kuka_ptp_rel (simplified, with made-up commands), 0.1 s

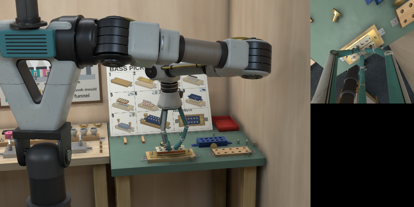R joints 64 70 -85 130 69 -81 -158, 422 -303 47, 1 -1 -100, -77 -63 0, 17, tips 0 -15 200, 13 8 200, -13 7 199. Torso joints 439. Base. Camera -1154 -473 653, 95 13 -27, 13 -99 -3

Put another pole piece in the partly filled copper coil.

PTP_REL {A1 0.77, A2 0.19, A3 0.63, A4 0.41, A5 1.10, A6 -0.88, A7 -0.05}
GRIP(17.5)
